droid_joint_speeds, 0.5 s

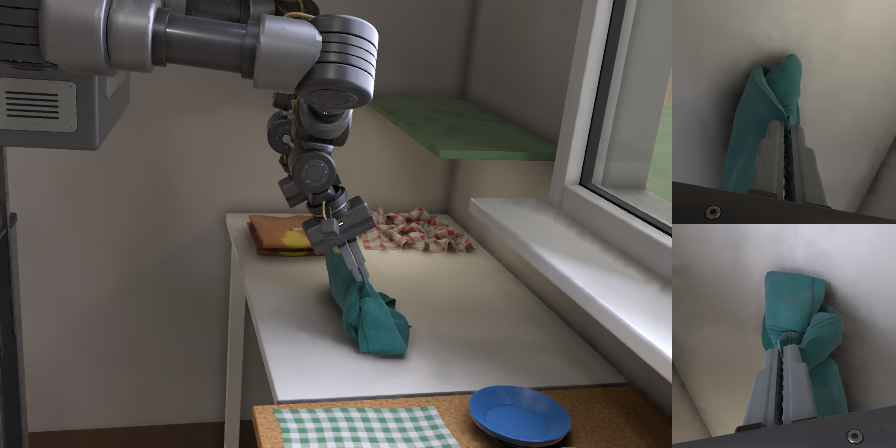R joints 89 9 -119 102 -59 -35 86, 544 -77 883, 46 4 -89, -88 -8 -47, 2. L joints 88 20 -119 113 -66 -41 97, 519 172 882, 47 4 -88, 88 8 47, 4. Torso joints 795. Base. Camera 316 -1285 1386, 14 94 -32, 99 -12 8

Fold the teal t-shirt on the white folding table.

[-0.13, -0.03, -0.08, 0.08, 0.01, -0.19, 0.11, 0.97, -0.13, -0.07, -0.11, 0.05, 0.01, -0.19, 0.15, 0.97, 0.001, 0.000, 0.000, 0.000]
